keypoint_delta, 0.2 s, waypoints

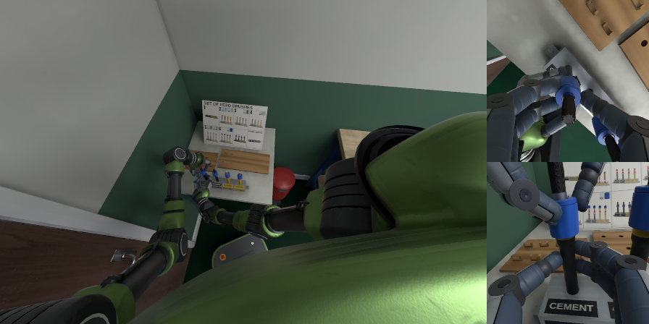R -229 871 404, 0 9 100, 100 0 0, 9, tips 0 -13 145, 12 13 146, -12 14 146. L -230 811 410, 2 100 1, 82 -2 57, 21, tips 0 21 144, 12 -17 145, -12 -16 145. Base. Head -22 60. Camera 963, 0 87 50, 100 0 0

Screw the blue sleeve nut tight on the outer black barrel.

R500501500510500500492500500t500529483i500473486m500473486 L502500501498500513500500487t500504502i500493502m500492502 B500500500 E501499
